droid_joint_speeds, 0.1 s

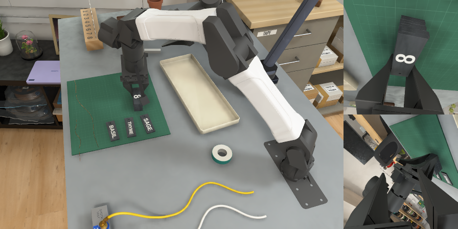R joints 62 -33 147 19 138 -30, 289 -170 133, 88 8 -46, -45 39 -80, 52. L joints 47 49 57 62 77 -50, 392 -66 13, -3 -30 -95, 99 -14 1, 25. Camera 476 586 640, -20 -64 -74, -96 28 1

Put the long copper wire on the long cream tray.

[0.00, 0.00, 0.00, 0.00, 0.00, 0.00, 0.31, 0.00, 0.00, -0.04, 0.10, 0.00, -0.02, 0.80]
